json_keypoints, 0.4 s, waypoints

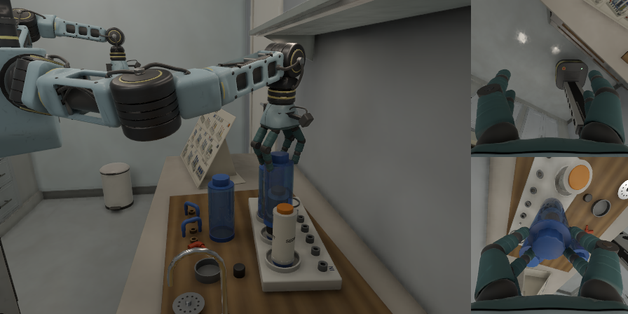R 466 -503 244, 4 5 -100, -99 17 -3, 57, tips 19 -36 131, 19 37 131, -19 30 130, -19 -29 130. L 448 319 325, 0 0 -100, 0 -100 0, 112, tips 19 66 131, 19 -66 131, -19 -66 131, -19 66 131. Base. Camera -50 -930 470, 63 71 -32, 74 -67 0
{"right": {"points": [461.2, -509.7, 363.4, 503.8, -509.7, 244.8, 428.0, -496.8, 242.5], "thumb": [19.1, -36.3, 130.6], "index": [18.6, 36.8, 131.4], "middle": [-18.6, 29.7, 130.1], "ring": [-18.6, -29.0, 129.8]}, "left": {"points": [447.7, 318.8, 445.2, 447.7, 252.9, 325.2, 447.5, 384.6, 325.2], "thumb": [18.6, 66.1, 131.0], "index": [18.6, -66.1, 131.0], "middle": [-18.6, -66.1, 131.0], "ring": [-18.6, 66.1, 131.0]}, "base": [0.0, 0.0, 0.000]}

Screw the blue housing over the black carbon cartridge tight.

{"right": {"points": [458.4, -512.5, 345.3, 496.4, -508.9, 227.3, 435.4, -496.4, 224.5], "thumb": [18.3, -15.2, 125.8], "index": [18.6, 3.0, 121.4], "middle": [-18.6, 5.8, 123.8], "ring": [-18.6, -6.2, 123.1]}, "left": {"points": [447.8, 318.7, 445.1, 447.8, 252.8, 325.2, 447.6, 384.5, 325.1]}}
